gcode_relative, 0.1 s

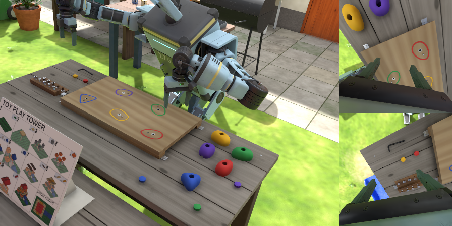R 480 -394 1001, 0 0 -100, 0 100 0, 110. L 396 328 953, 0 -1 -100, 91 -41 0, 81. Base. Camera 1291 1141 1684, -61 -58 -54, -73 68 9

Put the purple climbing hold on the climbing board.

T2 G91 G1 X-2.4 Y19.3 Z-6.7 A0.0 B-0.2 C-8.4 S81.0
